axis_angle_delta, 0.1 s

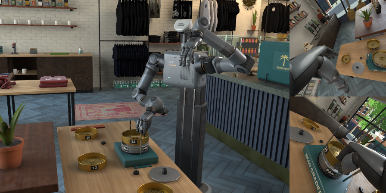R 554 9 126, 29 1 -96, 96 1 29, 0, tips 17 38 123, 24 51 125, 6 51 123, -13 56 120. L 543 272 574, 0 0 -100, -100 0 0, 96, tips 17 13 122, 29 -106 123, 6 -107 125, -18 -107 121. Base. Camera 1891 949 746, -80 -56 -23, -58 82 2

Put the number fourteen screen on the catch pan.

right position: 0.0 0.0 -0.5; rotation: -0.05 -1.00 -0.07 0.2; thumb: 0.6 3.3 -1.7; index: -0.2 -2.1 -1.1; middle: 0.0 -0.6 -0.4; ring: 0.0 -0.4 -0.2
left position: 0.0 0.0 0.0
base: 0.0 0.0 0.0
